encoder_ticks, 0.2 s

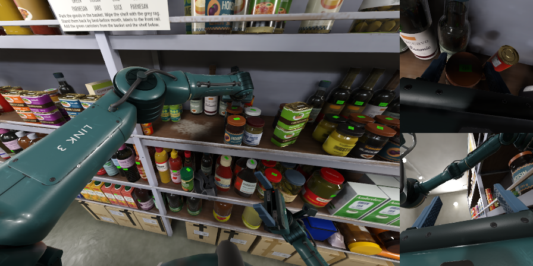R joints -1 25 -23 94 -12 75 -120, 364 -115 1083, 12 65 75, 98 -18 -1, 100. L joints 107 -8 -115 46 71 -52 -111, 730 -39 1204, 82 0 -58, 1 -100 1, 71. Torso joints 494. Base. Head 10 35. Camera 116 15 1439, 81 14 -57, 17 -98 0
2033,2338,1788,3112,1909,2899,686,100,3263,1962,734,2568,2859,1459,788,71,494,0,0,2048,2162,2447

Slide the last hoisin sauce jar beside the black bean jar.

2033,2338,1788,3112,1909,2899,686,100,3274,1956,741,2554,2858,1444,791,71,494,0,0,2048,2162,2447
